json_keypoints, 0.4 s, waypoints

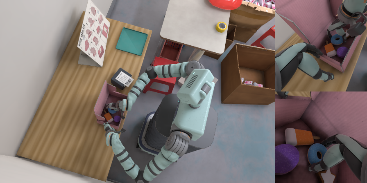R 494 81 820, 0 0 -100, 100 2 0, 63, tips 13 3 105, 18 78 106, 4 78 106. L 444 223 890, -21 -23 -95, -90 42 9, 60, tips 13 -3 104, 18 -76 105, 3 -75 105. Base. Camera 303 481 2380, 4 -36 -93, -94 -32 8
{"right": {"points": [493.8, 81.8, 939.6, 452.6, 80.3, 819.6, 535.4, 82.1, 819.7], "thumb": [12.9, 2.6, 104.9], "index": [18.0, 77.5, 105.8], "middle": [3.5, 78.5, 105.5]}, "left": {"points": [468.6, 250.4, 1004.3, 407.5, 239.5, 894.1, 479.9, 205.6, 886.5], "thumb": [13.3, -2.6, 104.3], "index": [17.6, -75.7, 105.3], "middle": [3.0, -75.4, 104.8]}, "base": [0.0, 0.0, 0.000]}

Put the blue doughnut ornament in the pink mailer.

{"right": {"points": [493.9, 82.2, 948.2, 451.3, 81.1, 828.2, 536.6, 82.7, 828.2], "thumb": [12.9, 1.5, 104.9], "index": [17.9, 78.5, 105.8], "middle": [3.4, 80.6, 105.5]}, "left": {"points": [470.1, 249.0, 998.4, 406.8, 239.4, 889.2, 479.7, 205.2, 880.0], "thumb": [12.9, -1.6, 104.8], "index": [17.0, -76.9, 105.5], "middle": [3.0, -75.5, 104.8]}, "base": [0.1, 0.2, 0.000]}
